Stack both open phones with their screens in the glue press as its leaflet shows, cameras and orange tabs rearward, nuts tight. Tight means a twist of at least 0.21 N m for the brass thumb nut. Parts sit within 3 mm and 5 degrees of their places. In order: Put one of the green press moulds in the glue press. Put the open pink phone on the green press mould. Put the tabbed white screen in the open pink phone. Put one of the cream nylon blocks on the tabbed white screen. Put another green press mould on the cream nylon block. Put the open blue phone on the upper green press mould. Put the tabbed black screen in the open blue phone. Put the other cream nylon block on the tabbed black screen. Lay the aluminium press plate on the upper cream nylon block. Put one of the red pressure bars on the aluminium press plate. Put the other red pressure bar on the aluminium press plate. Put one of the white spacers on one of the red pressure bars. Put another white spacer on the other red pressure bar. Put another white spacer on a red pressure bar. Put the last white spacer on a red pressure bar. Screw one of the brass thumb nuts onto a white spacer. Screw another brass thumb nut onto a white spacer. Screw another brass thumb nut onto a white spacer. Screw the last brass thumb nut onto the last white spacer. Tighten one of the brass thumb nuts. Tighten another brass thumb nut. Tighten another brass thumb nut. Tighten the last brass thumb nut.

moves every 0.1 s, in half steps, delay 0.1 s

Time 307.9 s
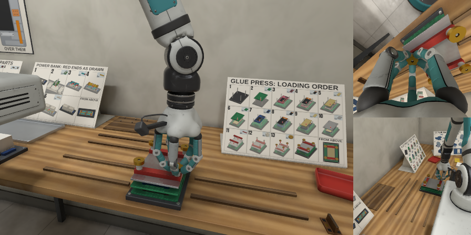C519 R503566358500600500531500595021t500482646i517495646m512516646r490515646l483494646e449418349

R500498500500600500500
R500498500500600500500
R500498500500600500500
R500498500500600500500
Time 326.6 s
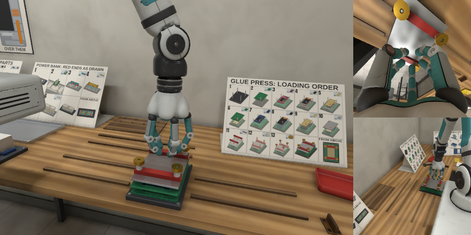C519 R496561371500600500587500451034t500475647i524492646m514521647r485520646l476492647e441414354

R488498521502390501500
R488498521502390501500
R488498521500392500500
R488500521500392500500
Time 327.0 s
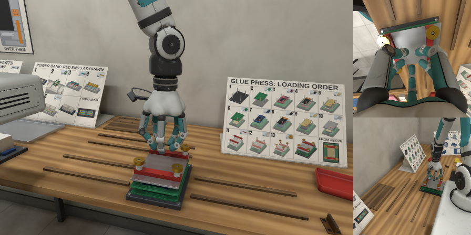C519 R493561376500600500594500533034t500475647i524492646m514521647r485520646l476492647e440413356

R488500521500392500500
R486498520500392500500
R486498520500392500500
R488500521500392500500
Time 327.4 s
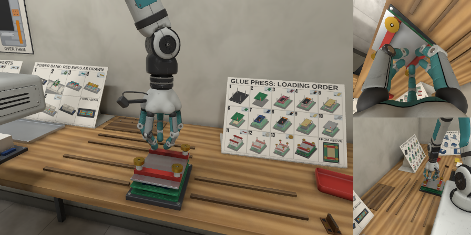C519 R490561380500600500539500592034t500475647i524492646m514521647r485520646l476492647e439413358

R488500521500390500500
R488498521500390500500
R486498520500392500500
R486500520500392500500
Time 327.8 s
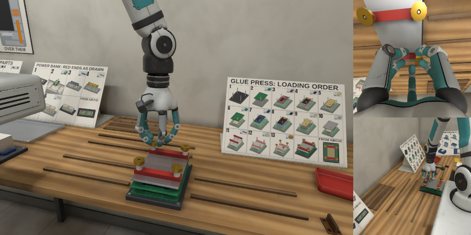C519 R488561385500600500457500590034t500475647i524492646m514521647r485520646l476492647e438413360

R488502521500392500500
R490506517500392500500
R491512511502396501500
R494514506502408501500
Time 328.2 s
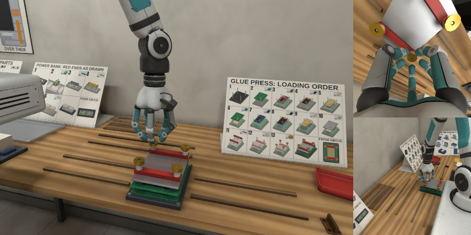C519 R485562390500600499404500529034t500475647i524492646m514521647r485520646l476492647e437413363

R499514502500428500500
R500516500500454500500
R499514497500474500500t500502500i499500500m499498500r501499500l502501500
R499506497t500505500i496501500m497495500r503497500l505502500
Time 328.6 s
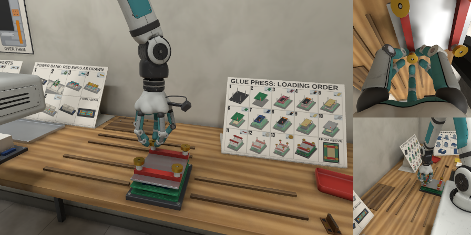C519 R485565391500600500403500474034t500475647i524492646m514521647r485520646l476492647e439415365

hold
R498500499500500500500t500505500i496501500m497495500r503496500l505502500
Rt500504500i496502500r502496500l504501500
Rt500504498i496502498m496495497r503496498l506502497
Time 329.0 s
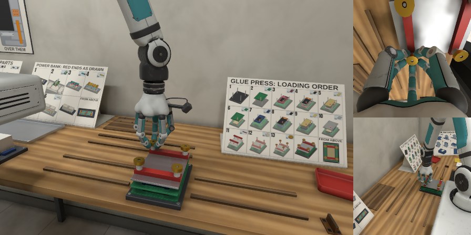C519 R485566391500600499405500469026t500479647i520493646m512517647r488517647l480494647e440416365

Rt500510494i488504493m491487491r508489492l514504492
Rt500516490i480506487m486481485r513482486l521507486
Rt500516490i480507487m486481485r513482486l521507486
Rt500516491m487481486r512482487
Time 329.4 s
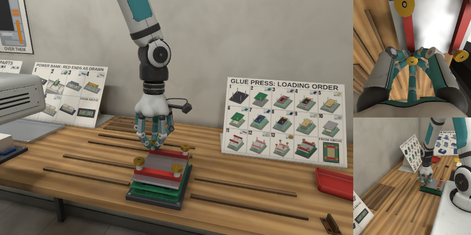C519 R485567391500600499405500469021t500481646i517494645m510515646r490515645l483495646e440416365

hold
Rr511482487
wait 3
R498496499
hold
hold
R498496499501542498500
R498496499501586498500
R498496499500600500500
R498496499500600500500i482508488r509481487l520505487
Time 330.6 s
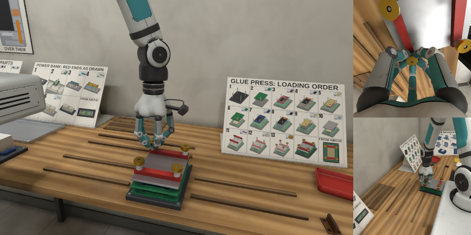C519 R485567391500600500400500501021t500481646i517493645m511514646r491516645l483495646e440416365

R498496499500600500500
R499496497500600500500
R499496497500600500500
R498496499500600500500i483509489r508480488l521504487
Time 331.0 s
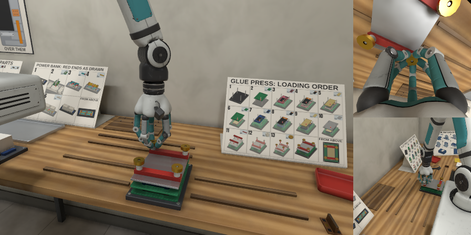C519 R485567391500600500429500571021t500481646i517493645m511514646r491516645l483496646e440416365

R498496499500600500500
R498496499500600500500
R498496499500600500500
R499496497500602500500
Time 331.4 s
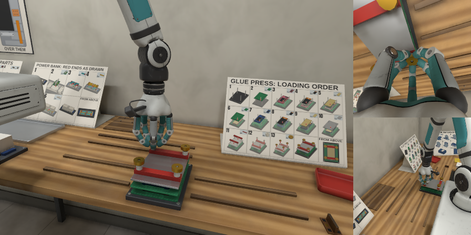C519 R485567391500600500498500600021t500481646i517493645m511514646r490515645l483495646e440416365

R499496497501602498500
R498496499501600498500
R498496499500600500500t500516491i483510489r508480487
R498496499500600500500
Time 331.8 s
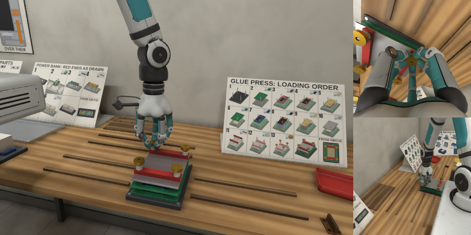C519 R485567391500600500569500573021t500481646i517493645m511514646r490515645l483495646e440416365

R498496499500600500500
R498496499500600500500
R498496499500600500500
R498496499501600498500
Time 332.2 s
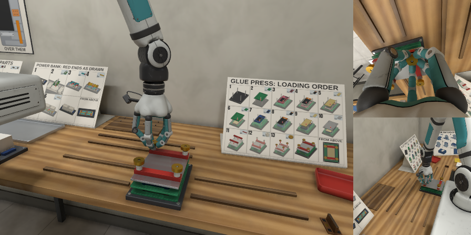C519 R485567391500600499600500504021t500481646i517494645m510515646r489515645l483494646e440416365

R498496499501602498500
R498496499500602500500
R498496499500600500500
R498496499500600500500
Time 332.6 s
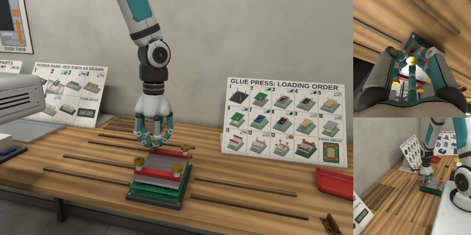C519 R485567391500600499574500433021t500481646i517494645m510515646r489515645l483494646e440416365

R498496499500600500500
R498496499501600498500
R498496499501600498500
R498496499500600500500t500509495i490505495m493489493r505488494l512503494
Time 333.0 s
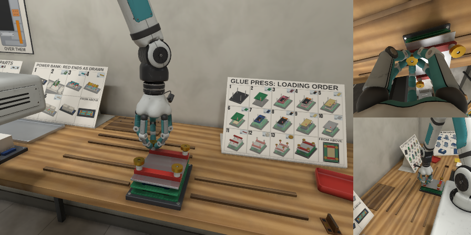C519 R485567390500600500507500400021t500481646i517494645m510515646r489515645l483494646e440416365

R498496499500600500500t500501500i499501500m499499500r501499500l501500500
R498496499500592500500t500499500i501500500m500501500r499500500l499500500
R498498499500554500500r499500500
R498498499t500499499m500501499r499500499l500499499
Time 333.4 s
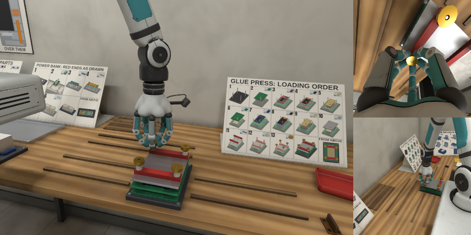C519 R485567390500600500437500422024t500480647i519493646m512516647r489517646l481495647e440416365

R498498499500502500500i501501499r499500499l500499499
Rt500497500i502500499m501502500r498501499l498498500
Ri503500499m501502500
Rt500499500l498499500
R498498499500490500500t500499500i501500500m502502500l498500500
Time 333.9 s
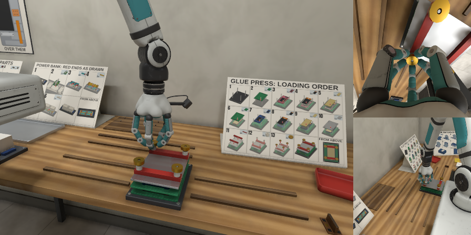C519 R485567390500600500432500427029t500477646i521493645m512518646r487518645l479493646e440416365

R498498499500452500500i501500501r499501501l498500500
R498500499500414500500r499502501
R499500497500398500500t500499501i501500502
R501498498500396500500l499499500
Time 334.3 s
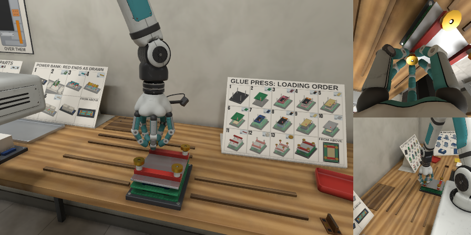C519 R484567391500600500461500408032t500476646i523493645m514520646r486519646l477493646e440416365

R500498500500396500500m501501500
R498498499500396500500
R499498497502396501500l499500501
R501498498502396501500i501500500
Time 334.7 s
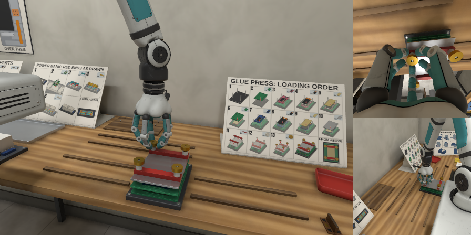C519 R485567391500600499539499408034t500475647i523493647m515520646r486520646l477492646e440416365

R500500500500396500500r499500500
R498500499500396500500
R498498499500396500500
R498498499500398500500
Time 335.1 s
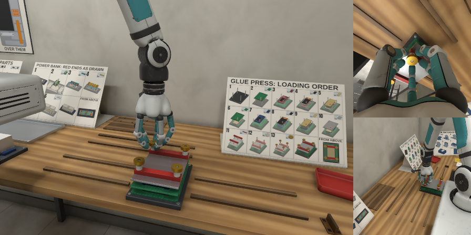C519 R485567390500600500593500464034t500475647i524493647m515521646r485520646l476492647e440416365

R498498499500398500500
R498498499500396500500
R498498499500396500500
R501500498500396500500
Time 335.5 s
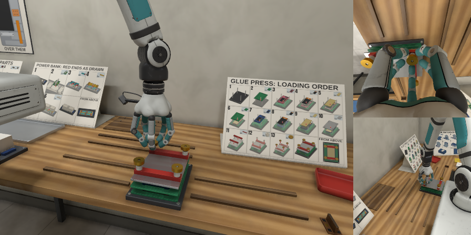C519 R485567390500600500591500542034t500475647i524493647m515521646r485520646l476492647e440416365

R501500498500396500500
R498498499500396500500
R498498499500396500500
R498498499500396500500
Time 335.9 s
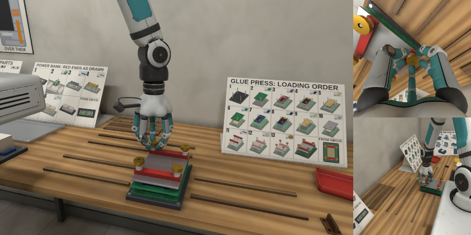C519 R485567390500600500533500594034t500475647i524493647m515521646r485520646l476492647e440416365

R498498499500396500500
R498498499500396500500
R498500499500396500500
R500500500500398500500
